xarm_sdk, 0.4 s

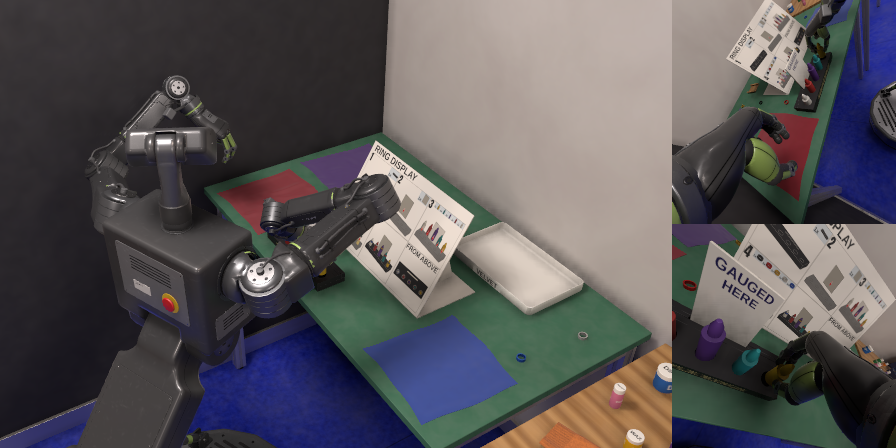R 415 -77 73, 7 -7 -99, 86 -50 10, 20, tips 15 30 124, 24 64 125, 7 65 124, -10 43 57, -22 42 51. L 484 341 207, -2 0 -100, -39 92 0, 36, tips 14 -22 124, 21 -72 125, 4 -73 125, -10 -38 59, -21 -38 54. Base. Camera -847 -1016 1347, 66 47 -59, 58 -81 1
right.set_servo_cartesian([414.7, -76.9, 73.2, 174.3, 1.5, 60.0])
right.set_gripper_position(177)
right.move_thumb(15.2, 29.5, 123.8)
right.move_index(24.0, 64.5, 125.2)
right.move_middle(6.5, 64.6, 124.5)
right.move_ring(-10.0, 43.0, 56.5)
right.move_little(-22.1, 41.9, 51.3)
left.set_servo_cartesian([484.5, 340.6, 207.2, 179.8, -0.9, -156.9])
left.set_gripper_position(318)
left.move_thumb(14.0, -21.6, 123.9)
left.move_index(21.1, -72.4, 125.2)
left.move_middle(4.1, -72.8, 125.0)
left.move_ring(-9.5, -37.6, 59.3)
left.move_little(-21.0, -37.7, 54.5)
base.move(0.0, 0.0, 0.0)

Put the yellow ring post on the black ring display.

right.set_servo_cartesian([415.6, -76.2, 69.3, 174.3, 1.5, 60.0])
right.set_gripper_position(44)
right.move_thumb(16.0, 36.7, 122.0)
right.move_index(23.4, 60.5, 124.2)
right.move_middle(6.5, 61.7, 123.6)
right.move_ring(-9.8, 42.7, 56.4)
right.move_little(-21.8, 41.9, 51.2)
left.set_servo_cartesian([484.4, 340.5, 207.2, 179.7, -0.9, -156.9])
left.set_gripper_position(314)
left.move_thumb(14.0, -21.0, 123.7)
left.move_index(20.7, -72.0, 125.1)
left.move_ring(-9.7, -37.9, 59.0)
left.move_little(-20.5, -37.6, 54.6)
base.move(0.0, 0.1, 0.0)
